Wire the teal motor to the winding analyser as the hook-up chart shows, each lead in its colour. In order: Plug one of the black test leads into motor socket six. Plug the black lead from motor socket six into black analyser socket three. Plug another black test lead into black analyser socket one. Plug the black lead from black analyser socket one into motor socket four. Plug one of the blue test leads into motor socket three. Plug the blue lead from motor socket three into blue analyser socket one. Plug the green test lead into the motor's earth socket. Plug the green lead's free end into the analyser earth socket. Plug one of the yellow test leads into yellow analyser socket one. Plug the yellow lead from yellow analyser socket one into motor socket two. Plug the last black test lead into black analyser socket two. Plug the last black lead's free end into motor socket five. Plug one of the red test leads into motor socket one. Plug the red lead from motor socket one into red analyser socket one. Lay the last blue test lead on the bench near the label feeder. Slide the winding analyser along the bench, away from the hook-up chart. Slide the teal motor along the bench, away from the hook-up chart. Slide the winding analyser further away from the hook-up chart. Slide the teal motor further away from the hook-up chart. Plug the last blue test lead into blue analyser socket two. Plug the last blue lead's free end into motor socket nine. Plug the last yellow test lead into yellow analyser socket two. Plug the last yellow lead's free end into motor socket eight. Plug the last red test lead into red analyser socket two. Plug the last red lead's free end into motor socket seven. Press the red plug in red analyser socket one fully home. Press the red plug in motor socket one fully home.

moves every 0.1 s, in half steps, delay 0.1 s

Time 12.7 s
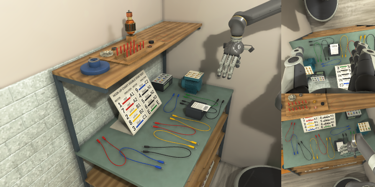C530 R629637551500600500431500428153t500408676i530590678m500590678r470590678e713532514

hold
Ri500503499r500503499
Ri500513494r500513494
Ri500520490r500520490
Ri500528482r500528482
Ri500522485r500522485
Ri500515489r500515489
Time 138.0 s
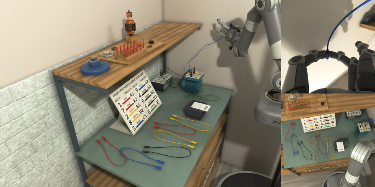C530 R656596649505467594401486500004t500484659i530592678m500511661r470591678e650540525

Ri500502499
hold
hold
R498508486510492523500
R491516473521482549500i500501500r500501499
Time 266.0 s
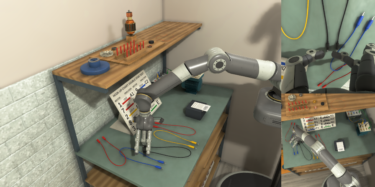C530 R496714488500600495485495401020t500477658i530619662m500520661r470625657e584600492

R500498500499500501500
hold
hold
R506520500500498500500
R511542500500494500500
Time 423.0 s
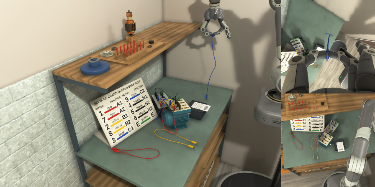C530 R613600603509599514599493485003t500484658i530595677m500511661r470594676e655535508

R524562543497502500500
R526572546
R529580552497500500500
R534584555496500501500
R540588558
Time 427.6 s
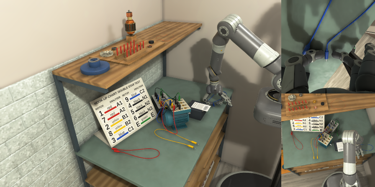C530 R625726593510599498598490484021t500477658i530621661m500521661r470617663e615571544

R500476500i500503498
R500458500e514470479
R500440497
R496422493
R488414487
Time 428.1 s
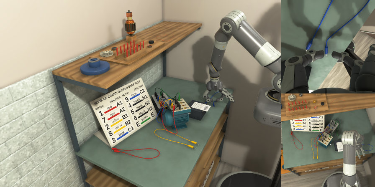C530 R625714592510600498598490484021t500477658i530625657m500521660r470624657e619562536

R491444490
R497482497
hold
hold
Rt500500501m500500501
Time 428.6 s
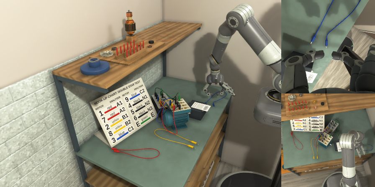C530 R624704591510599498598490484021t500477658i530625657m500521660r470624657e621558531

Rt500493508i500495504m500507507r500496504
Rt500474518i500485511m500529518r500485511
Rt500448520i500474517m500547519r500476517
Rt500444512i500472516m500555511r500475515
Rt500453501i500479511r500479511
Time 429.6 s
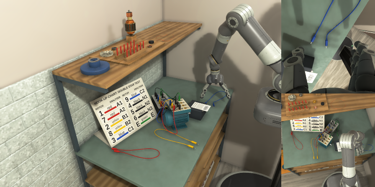C530 R624704591510599498598490484153t500408676i530590678m500590678r470591678e621558531

R487472498510496502500t500506502i500497501m500498501r500497501
R482458495514492503500t500500499i500499500m500499500r500499500
R475448493517490506500t500502500i500496500m500497500r500497500
R468438494520490506500t500502498i500496499m500497499r500497499
R462432494522488507500t500503499i500497499m500497499r500497499
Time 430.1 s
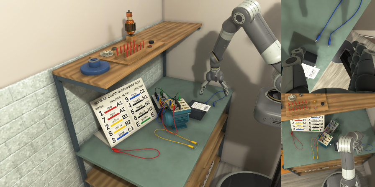C530 R619694590505599510599496490141t500416677i530581679m500580679r470581679e627548518

R454430494525486510500t500502500i500499500r500500499
R444430495527484508500t500513504i500493502m500493502r500493502e547464435
R429432497525486507500t500501500i500498500m500499500r500499500
R412434496521486505500t500509502i500494501m500494501r500494501
R397444494518488505500t500496498i500503499m500502499r500501499
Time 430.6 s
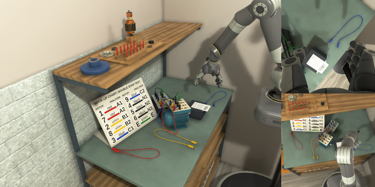C530 R602674589495594533600505503130t500423678i530576679m500576679r470577679e637540501

R387456495518488505500
R381472492518488502500
R379484489517488504500
R382500484510490505500m500501500r500501500
R392516483503492503500
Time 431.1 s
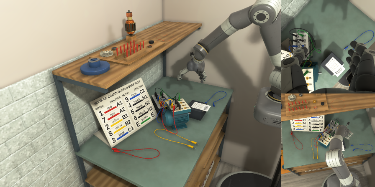C530 R570665587487588546599507516135t500420676i530578678m500578678r470578678e624547490

R400528483496494501500
R407534479493496501500
R417538478493496501500
R429540479494496503500
R440536482494496503500
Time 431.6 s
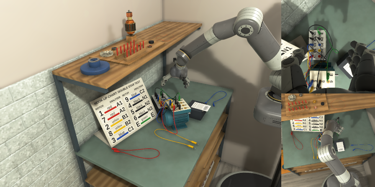C530 R544674581485590542598507519136t500420676i530579678m500578678r470579678e609559491

R450532484496498501500
R460526486496498501500e480522513
R468520489496498501500
R483510496
hold
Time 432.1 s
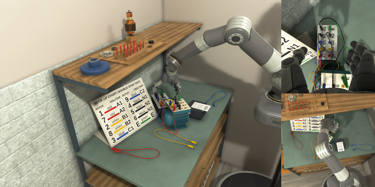C530 R532681577484591538597508521136t500420676i530579678m500578678r470579678e603565493

hold
hold
R497524511
R492548521
R489560526
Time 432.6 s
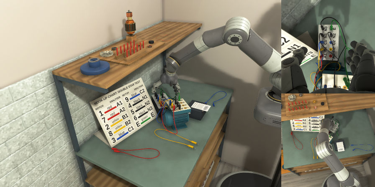C530 R532685578484591538597509521136t500420676i530579678m500578678r470579678e601568495

R489562526
R490564525
R490562525
R492554524
R494544520
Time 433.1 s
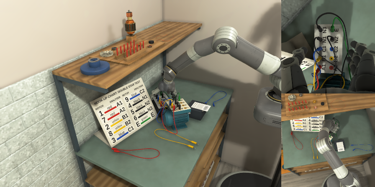C530 R529702585484591538598508521136t500420676i530579678m500578678r470579678e593580503

R494534514
R495528513
R497522508
R498514507
R498506504
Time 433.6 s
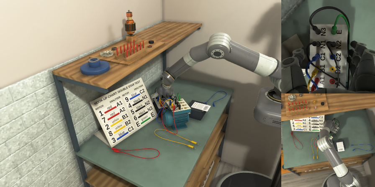C530 R527711589484591538597509521136t500420676i530579678m500578678r470579678e590586506

hold
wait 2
Rt500505500i500495500m500495500r500495500
hold
Ri500495500r500495500
Rt500502500i500495500m500495500r500495500
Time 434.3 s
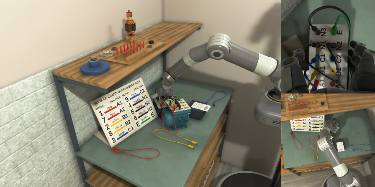C530 R527711589484591538597509521126t500424676i530573678m500573678r470573678e590586506

Rt500501500i500495500m500495500r500495500
Rt500502500i500495500m500495500r500495500
Rt500503500i500495500m500495500r500495500
Rt500503500i500495500m500495500r500495500
Rt500504499i500495500m500495500r500495500
Ri500495500m500495500r500499500
Rt500504499i500495500m500495500
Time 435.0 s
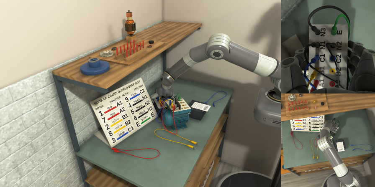C530 R527711589484591538597509521113t500430676i530564678m500566678r470567678e590586506

Rt500504500i500495500m500494500
Rt500504500i500499500
Rt500504500i500501500m500494500
Rt500499500
Rt500505501i500496501m500496501r500496501
Rt500517501i500489501m500489501r500489501
Rt500529499i500483500m500483501r500484501
R499500499t500531498i500482499m500481500r500483500
hold
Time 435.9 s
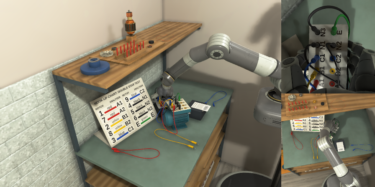C530 R527711589484591538597509521106t500436676i530562678m500564678r470565678e590586506

Rr500482500
Rt500530498i500482500m500481500
Ri500481500
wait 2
R503500506
R504498513
R508498523501502501500
R509496533501504501500
R511496544501504501500
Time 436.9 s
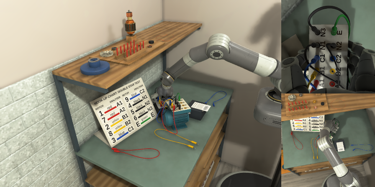C530 R527711590484591538598508520105t500435676i530562678m500564678r470565678e590586507

R515494557501508501500
R514494563501514501500
R513494561501518501500
R513494556501522501500t500533498i500482499m500482500r500483500
R509494549501524501500
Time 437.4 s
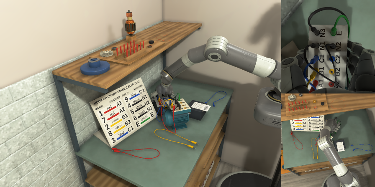C530 R528711597489591539599508511105t500434675i530560678m500562678r470563678e588591509

R507494543503526503500
R503494536503526503500
R499496531501526501500
R497496527501528501500
R497496527503530503500
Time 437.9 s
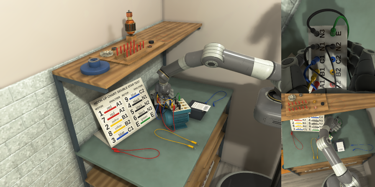C530 R528711601496591540599508492105t500435675i530560678m500563678r470565678e585598508

R495496524503530503500
R495496524501530501500
R495496521501530501500
R496496520503530503500
R496496520503530503500
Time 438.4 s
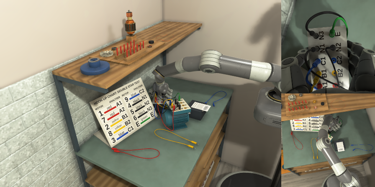C530 R526711603505591540595508471105t500436675i530560678m500564678r470568677e582608509

R498496518501528501500
R498496518503528503500
R498496515503526503500
R499496514501524501500
R499494514503522503500
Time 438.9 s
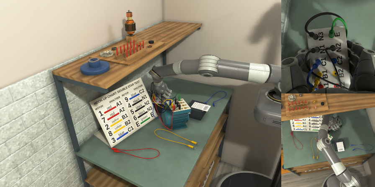C530 R525711605511591540590507457106t500436675i530559678m500564678r470569677e582613511

R499494514503518503500
hold
hold
R501494516503514503500
R502494520503516503500
